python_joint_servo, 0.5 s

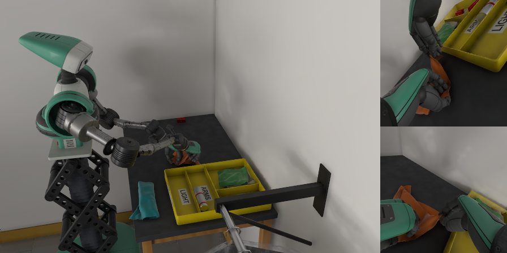R joints 69 46 -90 93 57 -32 50, 544 -88 73, -3 33 -94, 96 26 6, 0, tips 16 49 122, 22 58 127, 5 43 124, -13 47 122, -28 49 109. L joints 24 13 -47 97 6 -69 31, 466 -24 16, 2 0 -100, -94 34 -2, 18, tips 15 -30 125, 21 -65 126, 4 -62 125, -13 -60 122, -28 -65 109. Torso joints 346. Base. Camera 246 -1619 1069, 17 87 -47, 98 -20 -3
right.servo_j([1.208, 0.808, -1.571, 1.624, 0.997, -0.558, 0.879])
right.gripper.move(0.000)
right.move_thumb(0.016, 0.049, 0.122)
right.move_index(0.022, 0.058, 0.127)
right.move_middle(0.005, 0.043, 0.124)
right.move_ring(-0.013, 0.047, 0.122)
right.move_little(-0.028, 0.049, 0.109)
left.servo_j([0.416, 0.220, -0.827, 1.690, 0.097, -1.208, 0.535])
left.gripper.move(0.018)
left.move_thumb(0.015, -0.030, 0.125)
left.move_index(0.021, -0.065, 0.126)
left.move_middle(0.004, -0.062, 0.125)
left.move_ring(-0.013, -0.060, 0.122)
left.move_little(-0.028, -0.065, 0.109)
torso.move(0.346)
base.move(0.000, 0.000, 0.000)

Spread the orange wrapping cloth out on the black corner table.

right.servo_j([1.209, 0.808, -1.571, 1.623, 0.999, -0.559, 0.877])
right.move_thumb(0.016, 0.054, 0.120)
right.move_index(0.021, 0.049, 0.123)
right.move_middle(0.005, 0.043, 0.123)
right.move_ring(-0.013, 0.048, 0.122)
left.servo_j([0.424, 0.210, -0.828, 1.664, 0.101, -1.201, 0.530])
left.gripper.move(0.000)
left.move_thumb(0.015, -0.039, 0.124)
left.move_index(0.021, -0.054, 0.126)
left.move_middle(0.004, -0.052, 0.125)
left.move_ring(-0.013, -0.048, 0.122)
left.move_little(-0.027, -0.057, 0.109)
